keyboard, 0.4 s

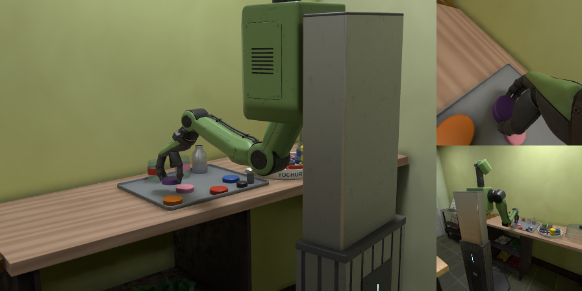R -165 438 1598, 0 100 0, -76 0 65, 53, tips 15 13 124, 24 81 125, 6 80 126, -10 40 59. Base. Camera 496, -1 21 98, 100 3 0

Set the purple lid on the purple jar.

> d75 r24 w42 e16 x15 thumb 0 1 -1 ring 0 1 -1
